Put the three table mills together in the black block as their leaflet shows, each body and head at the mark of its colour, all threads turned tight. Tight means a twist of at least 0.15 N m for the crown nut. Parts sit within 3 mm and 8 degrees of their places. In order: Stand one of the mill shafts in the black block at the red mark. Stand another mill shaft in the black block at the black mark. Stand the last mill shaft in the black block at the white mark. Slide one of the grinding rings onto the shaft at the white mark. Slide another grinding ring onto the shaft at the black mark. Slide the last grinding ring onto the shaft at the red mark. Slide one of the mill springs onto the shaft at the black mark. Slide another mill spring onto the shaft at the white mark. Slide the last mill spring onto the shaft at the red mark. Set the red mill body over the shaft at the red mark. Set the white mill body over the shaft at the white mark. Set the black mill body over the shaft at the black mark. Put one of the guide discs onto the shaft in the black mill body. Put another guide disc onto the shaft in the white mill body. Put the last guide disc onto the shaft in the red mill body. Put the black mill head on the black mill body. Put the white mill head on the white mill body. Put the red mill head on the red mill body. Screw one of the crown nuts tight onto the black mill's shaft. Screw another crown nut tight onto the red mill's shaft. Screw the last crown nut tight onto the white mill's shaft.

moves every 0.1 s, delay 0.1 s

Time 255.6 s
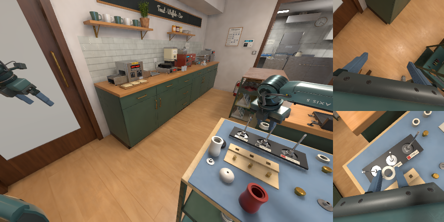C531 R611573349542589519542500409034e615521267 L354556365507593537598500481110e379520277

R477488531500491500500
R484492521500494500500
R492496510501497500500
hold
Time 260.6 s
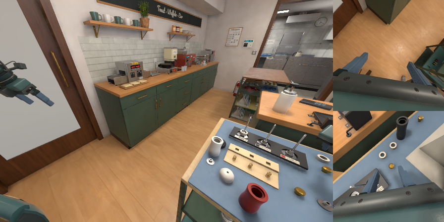C531 R659580314561577521532501405052e634530228 L354556365507593537598500481110e379520278

R551517508500510499500
R549521507500511499500
R546525507500512500500
R542527507500512501500
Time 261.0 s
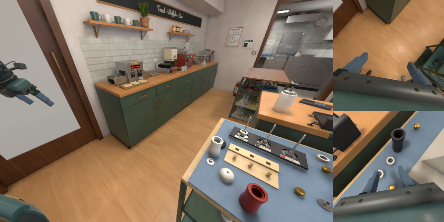C531 R682588317564576511517500402052e632532238 L354556365507593537598500481110e379520277

R531524505500510501500
R518518504501506500500
R508510502
hold
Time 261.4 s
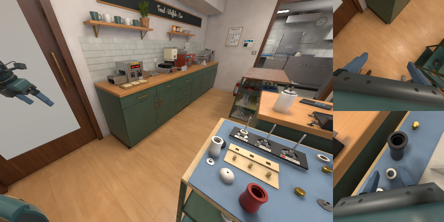C531 R695598318564577502503500400052e628538252 L354556365507593537598500481110e379520277

R499500501500500500500
R499500501
hold
R500502500
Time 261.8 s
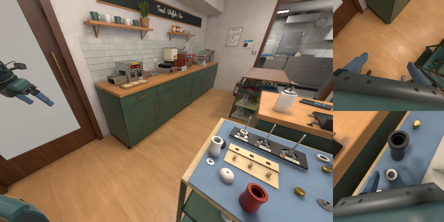C531 R696598319564577502503500400052e627539253 L354556365507593537598500481110e379520277

R500510498
R500519497e500505501
R500521497e499505503
R500517499
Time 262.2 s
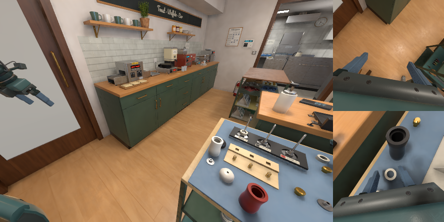C531 R696603318564577502503500400052e627540253 L354556365507593537598500481110e379520277

R499509500
hold
R500500500
R501500500500500500460
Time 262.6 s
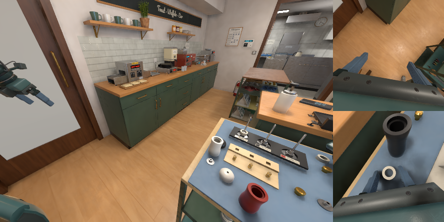C531 R696607318564577502503500400052e627541254 L354556365507593537598500481110e379520277

R500500500500500500460
R500500500500500500460
R500500500500500500462
R500500500
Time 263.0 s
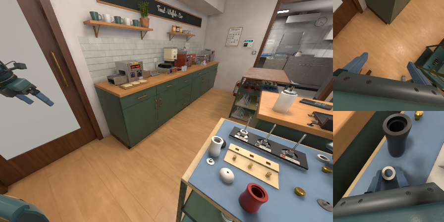C531 R696607318564577502503500400036e627541254 L354556365507593537598500481110e379520277

hold
hold
hold
R500489500
R498477501
